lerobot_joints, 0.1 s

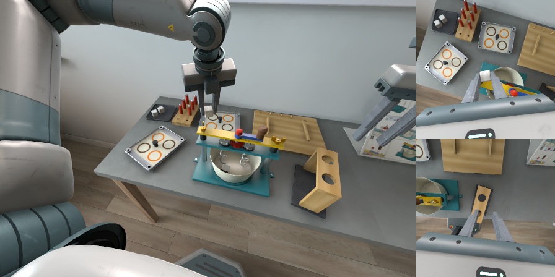R joints 116 50 -94 111 -69 99 -118, 529 -270 283, 0 0 -100, 0 -100 0, 42. L joints 123 37 -103 124 -81 86 -65, 527 171 263, 28 11 -95, 51 -86 5, 29. Torso joints 636. Base. Head 20 46. Camera 131 27 563, 65 24 -72, 34 -94 0
{"right_j1.pos": 115.9, "right_j2.pos": 50.0, "right_j3.pos": -94.2, "right_j4.pos": 110.9, "right_j5.pos": -69.1, "right_j6.pos": 98.6, "right_j7.pos": -118.3, "right_grip.pos": 33, "left_j1.pos": 123.4, "left_j2.pos": 37.0, "left_j3.pos": -103.3, "left_j4.pos": 124.5, "left_j5.pos": -81.3, "left_j6.pos": 86.2, "left_j7.pos": -64.9, "left_grip.pos": 23, "t1.pos": 636.4, "forward.pos": 0.0, "left.pos": 0.0, "turn_left.pos": 0.0, "pan.pos": 20.0, "tilt.pos": 45.9}

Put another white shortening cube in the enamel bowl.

{"right_j1.pos": 115.8, "right_j2.pos": 50.1, "right_j3.pos": -94.2, "right_j4.pos": 110.9, "right_j5.pos": -69.2, "right_j6.pos": 98.5, "right_j7.pos": -118.3, "right_grip.pos": 33, "left_j1.pos": 122.8, "left_j2.pos": 30.9, "left_j3.pos": -101.2, "left_j4.pos": 130.0, "left_j5.pos": -81.0, "left_j6.pos": 82.8, "left_j7.pos": -57.6, "left_grip.pos": 22, "t1.pos": 637.1, "forward.pos": 0.0, "left.pos": 0.0, "turn_left.pos": 0.0, "pan.pos": 19.9, "tilt.pos": 45.9}
